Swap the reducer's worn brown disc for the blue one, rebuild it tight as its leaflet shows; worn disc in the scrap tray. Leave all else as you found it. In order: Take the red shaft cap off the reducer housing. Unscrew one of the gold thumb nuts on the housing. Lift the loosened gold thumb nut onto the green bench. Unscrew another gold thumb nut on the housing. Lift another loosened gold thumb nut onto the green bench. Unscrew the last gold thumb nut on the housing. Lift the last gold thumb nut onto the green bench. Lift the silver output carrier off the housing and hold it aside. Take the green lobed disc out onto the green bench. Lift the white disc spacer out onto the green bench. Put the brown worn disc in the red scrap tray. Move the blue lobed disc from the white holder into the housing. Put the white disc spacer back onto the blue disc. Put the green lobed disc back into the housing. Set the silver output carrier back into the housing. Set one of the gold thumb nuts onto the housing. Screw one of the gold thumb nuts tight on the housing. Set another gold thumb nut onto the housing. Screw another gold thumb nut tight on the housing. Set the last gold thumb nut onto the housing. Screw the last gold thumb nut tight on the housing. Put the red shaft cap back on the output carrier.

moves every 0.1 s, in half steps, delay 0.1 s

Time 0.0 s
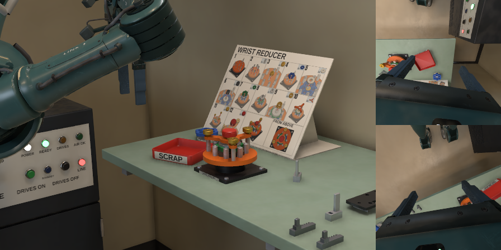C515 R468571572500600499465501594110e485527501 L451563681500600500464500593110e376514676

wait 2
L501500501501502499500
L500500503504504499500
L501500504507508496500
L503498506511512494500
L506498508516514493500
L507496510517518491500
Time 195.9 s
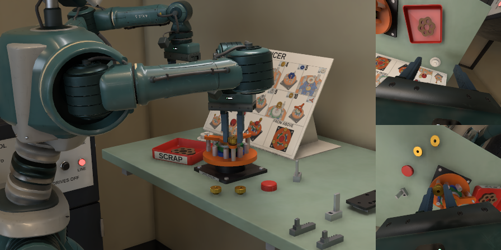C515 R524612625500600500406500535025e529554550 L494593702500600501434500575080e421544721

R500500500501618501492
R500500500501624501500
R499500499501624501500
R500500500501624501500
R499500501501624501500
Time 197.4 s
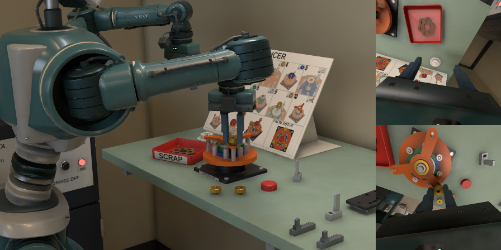C515 R524612625500600500591500459025e528548551 L494593702500600501434500575080e421545721

R500500500501624501500
R500500500501624501500
R500500500501624501500
R500500500501624501500e497486503
R500500500501624501500
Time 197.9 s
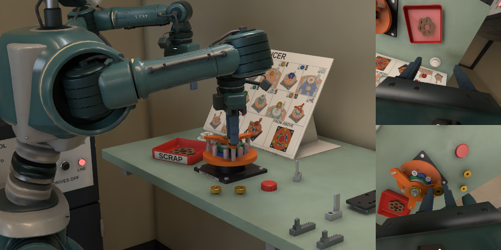C515 R524613625500600500504500400025e527546551 L494593702500600501434500575080e421545721

R500500500501624501500
R500500500501616501500
R500500500501574499500
R500500500501528499500
hold
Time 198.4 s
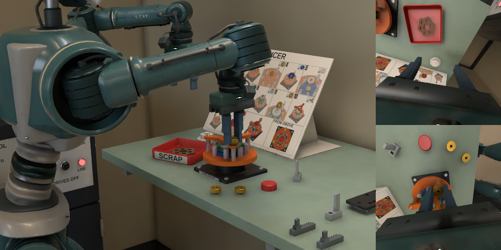C515 R524613625500600500419500441025e527543552 L494593702500600501434500575080e421544721

hold
R501500499500500500510
R500500500500490500508
R500500500500448500500
R500500500500404500500
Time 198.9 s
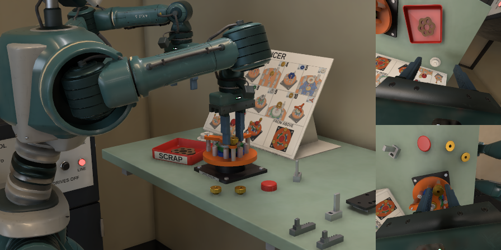C515 R524613625500600500422500438033e527543552 L494593702500600501434500575080e421544721

R500500500500382500500e501506496
R500500500500378500500
R500500500500376497500
R500500500500376497500
R500500500499378499500
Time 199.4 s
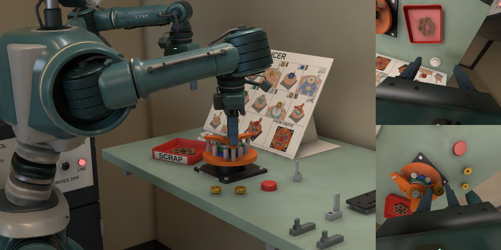C515 R524613625500600500516500401033e527545551 L494593702500600501434500575080e421545721

R500500500499378501500
R500500500500376500500
R501500499500376500500
R500500500499376499500
R501500501499378499500
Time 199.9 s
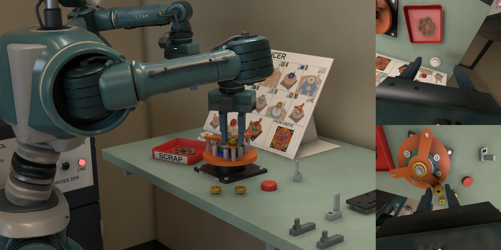C515 R524612625500600500596500471033e528549551 L494593702500600501434500575080e421545721

R500500500500376500500e500500500
R500500500500376500500
R500500500500376500500
R500502500499376499500
R500500500499378499500
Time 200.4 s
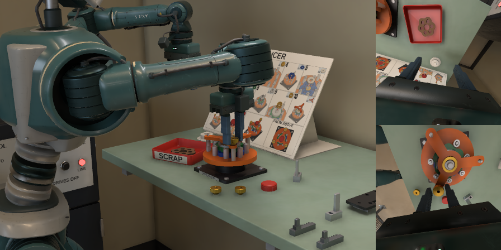C515 R524613625500600500569500573033e528550551 L494593702500600501434500575080e421545721

R500500500500378500500
R500500500500376500500
R500500500500376500500
R500500500499376499500
R500500500499378499500
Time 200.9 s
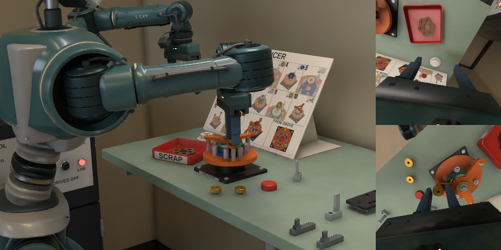C515 R524613625500600500465500594033e528553550 L494593702500600501434500575080e421545721

R500500500499378499500e500498500
R500500500500384500487
R500500500500426500500
R500500500500482500500
R500500500500546500500
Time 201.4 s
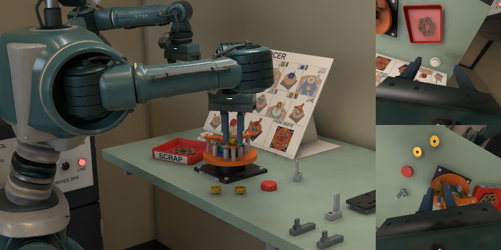C515 R524612625500600500406500534025e529553550 L494593702500600501434500575080e421544721

R500500500500594500500
R500500500500618500492
R500500500500624500500
R500500500501624501500e499488501
R500500500501624501500
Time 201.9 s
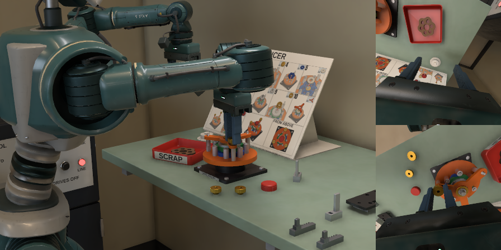C515 R524613625500600500467500594025e528553550 L494593702500600501434500575080e421544721

R500500500501624501500
R500500500501624501500
R500500500501624501500
R500500500503624500500
R500500500501624499500
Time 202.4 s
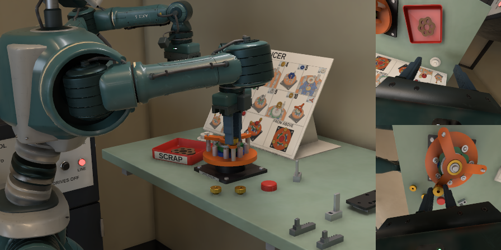C515 R524613625500600500570500572025e528551551 L494593702500600501434500575080e421545721

R500500500500622500500
R500500500501622501500
R500500500503624500500e499484499
R500500500501624501500
R500500500500624500500
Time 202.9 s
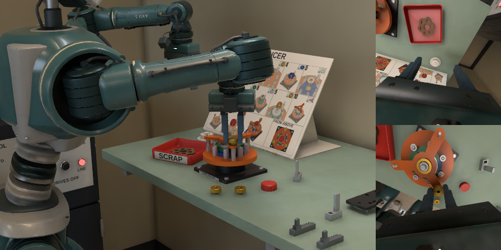C515 R524613625500600500595500469025e528549551 L494593702500600501434500575080e421545721

R500500500500624500500
R500500500501624501500
R500500500501622501500
R500500500501622501500
R500500500501624501500
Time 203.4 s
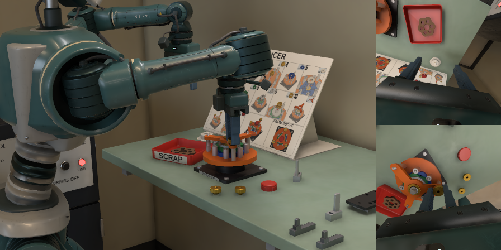C515 R524613625500600500515500401025e528547551 L494593702500600501434500575080e421544721

R500500500501624501500e496480501
R500500500501624501500
R500500500501616501500
R500500500503574500500
R500500500501528499500
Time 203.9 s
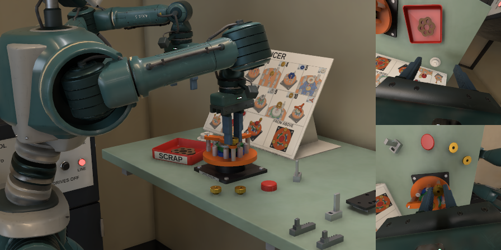C515 R524613625500600500421500438025e527543552 L494593702500600501434500575080e421545721

hold
R500500500500500500500
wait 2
R500500500500500500510
R500500500500490500508
R500500500500450500500
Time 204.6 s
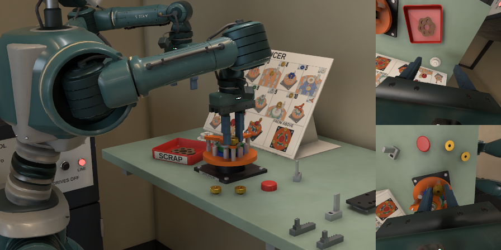C515 R524613625500600500418500442033e527542552 L494593702500600501434500575080e421545721

R500500500500406500500
R500500500499382499500
R500500500499376499500
R500500500500376500500
R500500500500376500500
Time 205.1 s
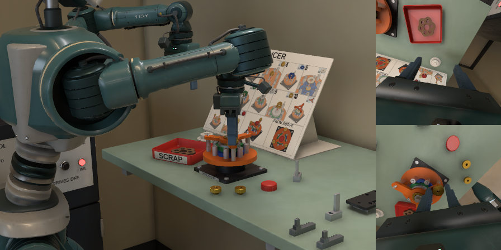C515 R524613625500600500494500400033e527545551 L494593702500600501434500575080e421545721

R500502500500376500500
R500500500499378499500
R500500500499378499500
R500500500501376499500e501506499
R500500500500376500500
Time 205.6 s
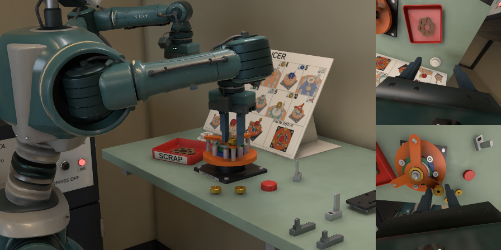C515 R524613625500600500587500450033e528549551 L494593702500600501434500575080e421545721

R500500500500376500500
R500500500500376500500
R500500500499376499500
R500500500499378499500
R500500500500378500500
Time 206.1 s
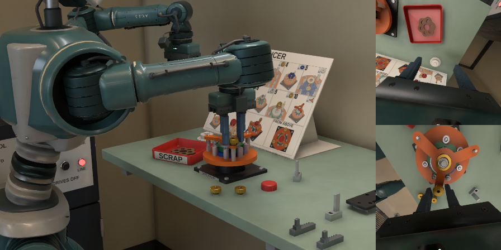C515 R524613625500600500583500556033e528551550 L494593702500600501434500575080e421544721

R500500500500376500500e500500500
R500500500499376499500
R500500500499376499500
R500500500500376500500
R500500500500378500500
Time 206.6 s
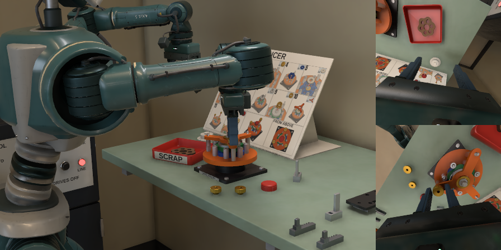C515 R524613625500600500487500599033e528552550 L494593702500600500434500575080e421545721

R500500500499378499500
R501500501499376499500
R501500501499384499487
R500500500500426500500
R499502499500480500500
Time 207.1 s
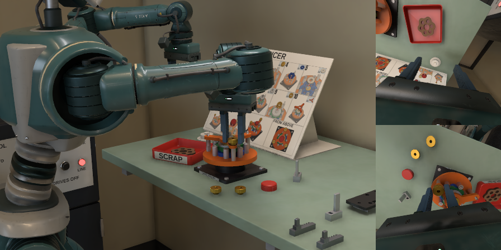C515 R524613625500600500407500537026e529554550 L494593702500600501434500575080e421545721

R500502500500546500500
R500502500500596500500e499490504
R499502499501620501492
R499502499501624501500
R499502499501624501500
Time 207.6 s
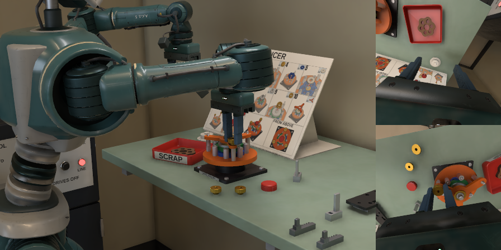C515 R524613625501600500447500585025e528553550 L494593702500600501434500575080e421545721

R497500500501624501500
R497500500501624501500
R499500501501622501500e500492497
R499500501503622503500
R499500501503624503500
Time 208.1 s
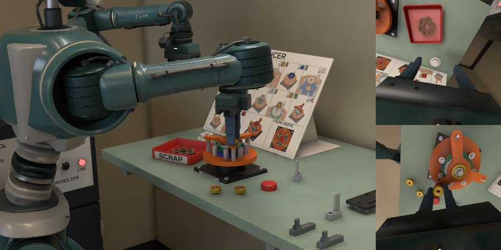C515 R524613625500600499552500585025e528552551 L494593702500600501434500575080e421544721

R499500501503624500500
R499500501501624499500e499490499
R499500501503624500500
R499500501503624500500
R499500501501622501500e499488501
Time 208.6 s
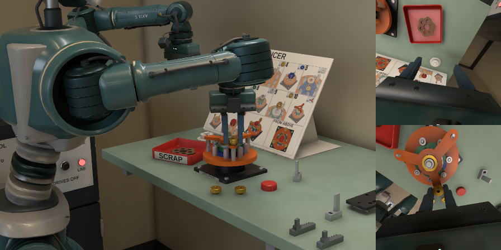C515 R524613625500600500600500491025e528550551 L494593702500600501434500575080e421545721

R499500501500624500500
R499500501501624501500
R499500501501624501500
R500500500501624501500
R500500500501624501500
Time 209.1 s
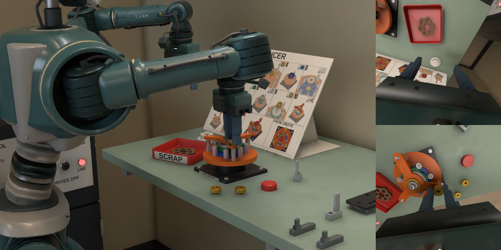C515 R524613625500600500536500407025e528547551 L494593702500600501434500575080e421544721

R500500500501622501500e497486503
R500500500501624501500
R500500500501626501500
R501500499500618500500
R501500499500578500500
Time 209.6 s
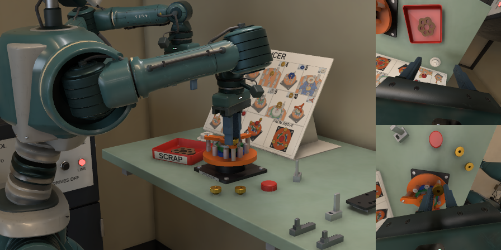C515 R523613625500600500434500425026e527544551 L494593702500600500434500575080e421544721

hold
hold
hold
R499500499500502500511
hold
hold
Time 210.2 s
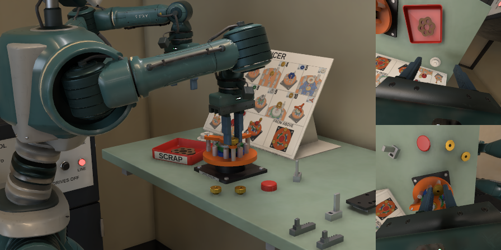C515 R524613625500600500419500442025e527543552 L494593702500600501434500575080e421544721

hold
R503490500500496500500
R501472499500490500500
R501464484500466500500
R503470460500430500500
